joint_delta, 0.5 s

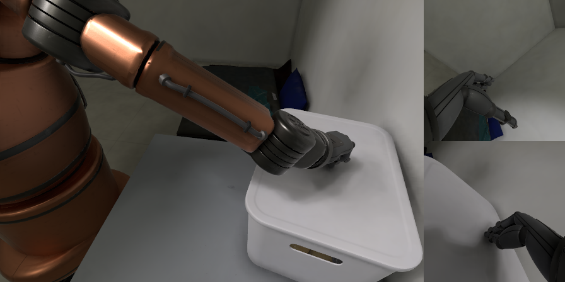R joints 127 79 62 46 18 30 -100, -42 -832 230, 23 -30 -93, 58 -72 38, 0, tips 14 43 101, 21 40 105, 5 39 103, -9 36 48. L joints 17 56 6 119 123 75 -95, 509 30 437, 17 -97 18, -98 -17 6, 81, tips 13 10 103, 18 -89 104, 3 -89 105, -11 -90 102. Torso joints 27. Camera -418 -660 585, 74 14 -66, 18 -98 -1

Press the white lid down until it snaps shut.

R522384390622711484409581t499438498i499547500m501550503r500498508 L499500499500500500501500
